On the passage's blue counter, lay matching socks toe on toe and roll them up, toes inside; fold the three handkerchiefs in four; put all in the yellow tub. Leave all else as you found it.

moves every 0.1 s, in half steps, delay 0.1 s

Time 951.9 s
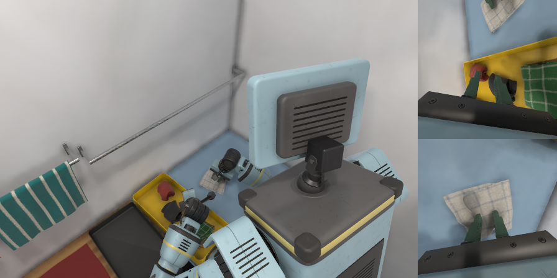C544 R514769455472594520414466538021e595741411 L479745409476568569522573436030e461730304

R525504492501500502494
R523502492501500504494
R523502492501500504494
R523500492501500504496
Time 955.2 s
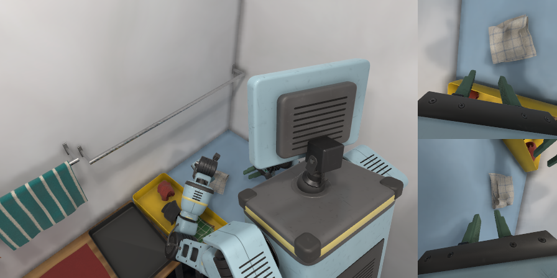C544 R552756452429570513431428512030e647749402 L493747440486589543561542433050e480733352

L526528552482478483503
R500500500500500500500 L520528546482480483500
R499500498 L517530537482480483500
L513528527484482484500
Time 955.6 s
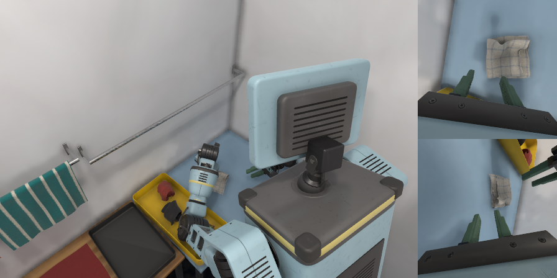C544 R555755453426567510434426509030e650748402 L498752451492595530574526438056e490728366

L511528521489486485500
L508530516490488484500
L507532515489488485500
L506534511489488487500
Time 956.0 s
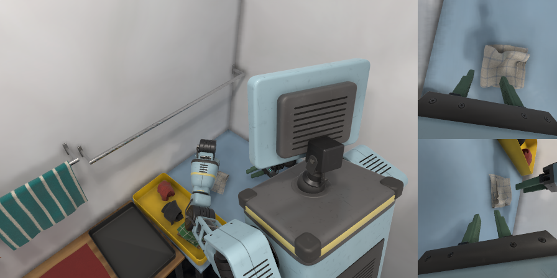C544 R555755453426567510434426510030e650748402 L501759457502598517584508446056e495724373

L504532507491488486500
L501520504495492491500
hold
hold
